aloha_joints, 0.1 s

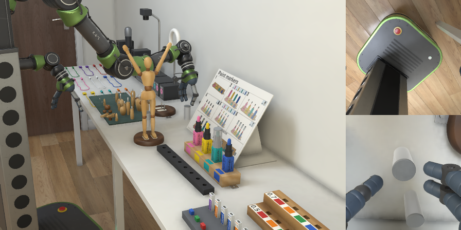R joints -2 32 68 -38 -102 -91, 651 -262 96, 1 5 -100, 8 100 5, 45, tips 0 -32 145, 12 31 146, -12 30 147. L joints -2 -43 132 34 -67 119, 236 160 32, 0 0 -100, 57 -82 0, 126, tips 0 75 145, 12 -74 147, -12 -74 147. Torso joints 617. Base. Camera -569 -1673 697, 59 73 -34, 78 -62 1
[-0.030, -0.746, 2.304, 0.593, -1.167, 2.081, 1.00, 0.000, 0.075, 0.145, 0.012, -0.074, 0.147, -0.012, -0.074, 0.147, -0.030, 0.556, 1.193, -0.657, -1.773, -1.590, 0.36, 0.000, -0.032, 0.145, 0.012, 0.031, 0.146, -0.012, 0.030, 0.147, 0.617, 0.000, 0.000, 0.000]

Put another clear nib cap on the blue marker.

[-0.030, -0.746, 2.303, 0.593, -1.167, 2.081, 1.00, 0.000, 0.075, 0.145, 0.012, -0.074, 0.147, -0.012, -0.074, 0.147, -0.029, 0.551, 1.182, -0.655, -1.759, -1.580, 0.36, 0.000, -0.032, 0.145, 0.012, 0.031, 0.146, -0.012, 0.031, 0.147, 0.617, 0.000, 0.000, 0.000]
